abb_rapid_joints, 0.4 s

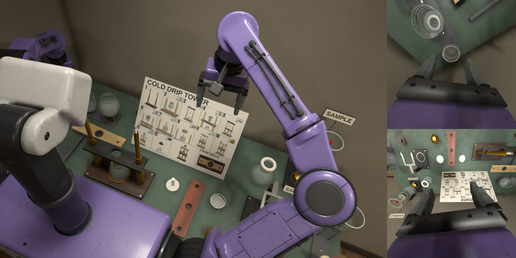R joints 143 37 72 92 1 -133 92, 432 -158 1204, 0 0 -100, -18 98 0, 86. L joints 113 25 -11 51 20 -70 37, 589 516 837, 0 0 -100, -71 70 0, 67. Torso joints 697. Base. Camera -60 -224 1729, 59 14 -79, 37 -92 11
T_ROB_R: MoveAbsJ [143.2,37.4,72.3,91.7,1.2,-133.4,92.3], vmax, fine, tool0;
T_ROB_R: g_MoveTo 85.6;
T_ROB_L: MoveAbsJ [113.2,25.0,-11.3,51.2,20.5,-70.1,36.9], vmax, fine, tool0;
T_ROB_L: g_MoveTo 67.5;
Set_torso [697.3];
Set_base [0.0,0.0,0.0];

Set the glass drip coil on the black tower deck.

T_ROB_R: MoveAbsJ [143.3,37.5,72.3,91.8,1.2,-133.4,92.3], vmax, fine, tool0;
T_ROB_L: MoveAbsJ [106.3,25.3,-9.4,47.9,20.7,-66.5,35.2], vmax, fine, tool0;
Set_base [0.2,0.0,0.0];
